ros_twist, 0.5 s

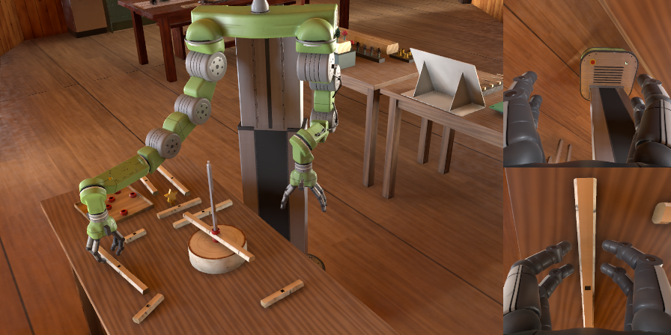R 553 -466 34, -1 0 -100, -82 57 1, 40, tips 18 -28 146, 18 28 146, -18 27 146, -18 -27 146. L 252 172 91, 0 0 -100, 0 -100 0, 126, tips 18 74 147, 18 -74 147, -18 -74 147, -18 74 147. Base. Camera 1833 368 1131, -85 -21 -48, -20 98 -6

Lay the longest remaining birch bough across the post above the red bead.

right_twist: {linear: {x: -0.002, y: -0.001, z: -0.032}, angular: {x: 0.00, y: 0.00, z: 0.00}}
right_gripper: {position: 0.039}
right_thumb: {thumb_x: 0.000, thumb_y: 0.000, thumb_z: 0.000}
right_index: {index_x: 0.000, index_y: 0.000, index_z: 0.000}
right_middle: {middle_x: 0.000, middle_y: 0.000, middle_z: 0.000}
right_ring: {ring_x: 0.000, ring_y: 0.000, ring_z: 0.000}
left_twist: {linear: {x: 0.000, y: 0.000, z: 0.000}, angular: {x: 0.00, y: 0.00, z: 0.00}}
left_gripper: {position: 0.126}
left_thumb: {thumb_x: 0.000, thumb_y: 0.000, thumb_z: 0.000}
left_index: {index_x: 0.000, index_y: 0.000, index_z: 0.000}
left_middle: {middle_x: 0.000, middle_y: 0.000, middle_z: 0.000}
left_ring: {ring_x: 0.000, ring_y: 0.000, ring_z: 0.000}
cmd_vel: {linear: {x: 0.000, y: 0.000}, angular: {z: 0.000}}
